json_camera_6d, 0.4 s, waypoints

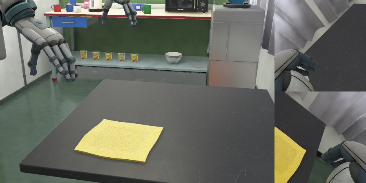R -202 -46 750, 1 94 34, 94 11 -32, 93, tips 15 -10 122, 21 103 119, 4 105 123, -13 105 119, -28 101 98. L -69 -252 1148, 0 94 35, -94 -11 32, 93, tips 15 10 122, 21 -103 119, 4 -105 123, -13 -106 119, -28 -102 98. Camera 436, 0 -94 -35
{"right": {"position": [-0.202, -0.046, 0.750], "rotation": [0.337, -0.326, 0.883, 0.941, 0.111, -0.318], "gripper": 0.093, "thumb": [0.015, -0.010, 0.122], "index": [0.021, 0.103, 0.119], "middle": [0.004, 0.105, 0.123], "ring": [-0.013, 0.105, 0.119], "little": [-0.028, 0.101, 0.098]}, "left": {"position": [-0.069, -0.252, 1.148], "rotation": [-0.337, 0.328, -0.883, -0.941, -0.112, 0.318], "gripper": 0.093, "thumb": [0.015, 0.010, 0.122], "index": [0.021, -0.103, 0.119], "middle": [0.004, -0.105, 0.123], "ring": [-0.013, -0.106, 0.119], "little": [-0.028, -0.102, 0.098]}}

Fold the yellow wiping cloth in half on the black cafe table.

{"right": {"position": [-0.202, -0.046, 0.750], "rotation": [0.337, -0.326, 0.883, 0.941, 0.111, -0.318], "gripper": 0.093, "thumb": [0.015, -0.010, 0.122], "index": [0.021, 0.103, 0.119], "middle": [0.004, 0.105, 0.123], "ring": [-0.013, 0.105, 0.119], "little": [-0.028, 0.101, 0.098]}, "left": {"position": [-0.069, -0.252, 1.148], "rotation": [-0.337, 0.328, -0.883, -0.941, -0.112, 0.318], "gripper": 0.083, "thumb": [0.015, 0.010, 0.122], "index": [0.017, -0.103, 0.119], "middle": [0.004, -0.066, 0.117], "ring": [-0.013, -0.070, 0.120], "little": [-0.027, -0.083, 0.105]}}
